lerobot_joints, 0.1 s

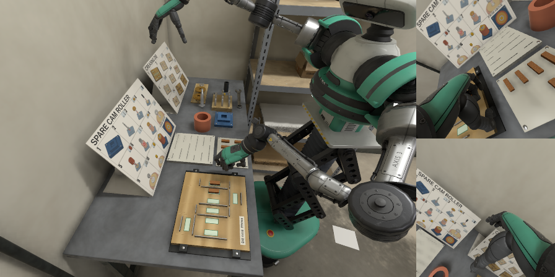R joints 106 24 -77 55 -107 82 -150, 655 -159 432, -3 1 -100, 100 0 -3, 96, tips 15 -12 123, 21 106 124, 4 106 125, -13 107 122, -28 104 102. L joints 51 55 -80 123 26 -70 71, 405 133 50, -6 1 -100, -100 8 6, 30, tips 16 -16 107, 16 -78 107, 6 -43 74, -10 -41 66, -21 -39 60. Torso joints 364. Base. Camera 506 624 657, -1 -73 -68, -100 -1 3
{"right_j1.pos": 106.0, "right_j2.pos": 24.0, "right_j3.pos": -77.4, "right_j4.pos": 54.8, "right_j5.pos": -107.1, "right_j6.pos": 82.0, "right_j7.pos": -150.0, "right_grip.pos": 100, "right_thumb_x.pos": 15.0, "right_thumb_y.pos": -12.0, "right_thumb_z.pos": 123.1, "right_index_x.pos": 21.1, "right_index_y.pos": 105.6, "right_index_z.pos": 124.2, "right_middle_x.pos": 3.9, "right_middle_y.pos": 106.3, "right_middle_z.pos": 125.3, "right_ring_x.pos": -12.5, "right_ring_y.pos": 106.7, "right_ring_z.pos": 121.6, "right_little_x.pos": -28.2, "right_little_y.pos": 104.4, "right_little_z.pos": 102.2, "left_j1.pos": 51.2, "left_j2.pos": 55.1, "left_j3.pos": -79.9, "left_j4.pos": 122.8, "left_j5.pos": 26.1, "left_j6.pos": -69.5, "left_j7.pos": 71.2, "left_grip.pos": 32, "left_thumb_x.pos": 16.4, "left_thumb_y.pos": -15.6, "left_thumb_z.pos": 107.0, "left_index_x.pos": 16.0, "left_index_y.pos": -78.4, "left_index_z.pos": 107.1, "left_middle_x.pos": 6.2, "left_middle_y.pos": -43.3, "left_middle_z.pos": 74.2, "left_ring_x.pos": -9.6, "left_ring_y.pos": -40.5, "left_ring_z.pos": 65.5, "left_little_x.pos": -21.4, "left_little_y.pos": -38.9, "left_little_z.pos": 59.6, "t1.pos": 364.0, "forward.pos": 0.0, "left.pos": 0.0, "turn_left.pos": 0.0}

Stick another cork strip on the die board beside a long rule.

{"right_j1.pos": 106.0, "right_j2.pos": 24.1, "right_j3.pos": -77.4, "right_j4.pos": 54.9, "right_j5.pos": -107.1, "right_j6.pos": 82.0, "right_j7.pos": -150.0, "right_grip.pos": 100, "right_thumb_x.pos": 14.9, "right_thumb_y.pos": -12.0, "right_thumb_z.pos": 123.1, "right_index_x.pos": 21.1, "right_index_y.pos": 105.6, "right_index_z.pos": 124.3, "right_middle_x.pos": 3.9, "right_middle_y.pos": 106.3, "right_middle_z.pos": 125.3, "right_ring_x.pos": -12.6, "right_ring_y.pos": 106.7, "right_ring_z.pos": 121.6, "right_little_x.pos": -28.2, "right_little_y.pos": 104.3, "right_little_z.pos": 102.2, "left_j1.pos": 49.1, "left_j2.pos": 46.3, "left_j3.pos": -81.4, "left_j4.pos": 123.8, "left_j5.pos": 19.2, "left_j6.pos": -77.6, "left_j7.pos": 76.4, "left_grip.pos": 32, "left_thumb_x.pos": 16.3, "left_thumb_y.pos": -15.5, "left_thumb_z.pos": 106.9, "left_index_x.pos": 15.9, "left_index_y.pos": -79.0, "left_index_z.pos": 107.8, "left_middle_x.pos": 6.2, "left_middle_y.pos": -43.3, "left_middle_z.pos": 74.3, "left_ring_x.pos": -9.6, "left_ring_y.pos": -40.5, "left_ring_z.pos": 64.9, "left_little_x.pos": -20.9, "left_little_y.pos": -39.1, "left_little_z.pos": 59.1, "t1.pos": 363.9, "forward.pos": 0.1, "left.pos": -0.2, "turn_left.pos": 0.0}
